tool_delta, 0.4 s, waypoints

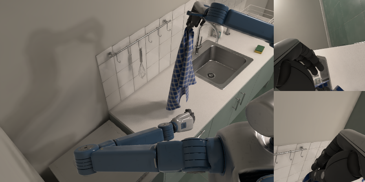R 251 690 1168, -27 88 39, 15 -36 92, 0, tips 21 53 178, 30 71 178, 6 69 178, -18 70 173, -39 73 155. L 206 1218 917, -4 56 83, -100 -1 -4, 45, tips 22 -33 176, 30 -100 178, 6 -100 178, -18 -100 173, -39 -103 155. Camera 1425, -4 72 70, 100 6 0

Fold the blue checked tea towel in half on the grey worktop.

R500500500t502521493i499492497m501497498r500500500l500501500 L473469538502501501483t501491499i499506499m500504499r500504500l500503500
